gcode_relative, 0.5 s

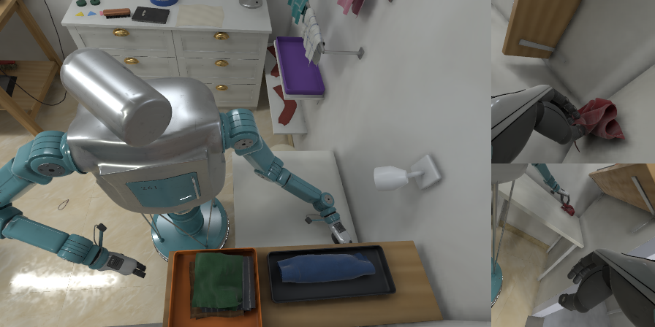R 304 -163 99, 4 7 -100, 53 85 8, 33, tips 15 23 125, 21 71 126, 4 71 125. L 417 617 49, 69 15 -71, -69 -15 -71, 11, tips 15 -32 124, 21 -61 125, 4 -55 126. Base. Camera 506 111 1079, -48 18 -86, 22 97 8

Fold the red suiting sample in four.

T1 G91 G1 X0.0 Y0.0 Z0.0 A0.0 B0.0 C0.0 S32.9
T2 G91 G1 X-2.3 Y-0.1 Z-2.8 A0.0 B0.0 C0.0 S0.0
T2 M100 (thumb) 0.2 -7.7 0.1
T2 M100 (index) 0.0 7.6 0.2
T2 M100 (middle) 0.0 5.4 -0.8
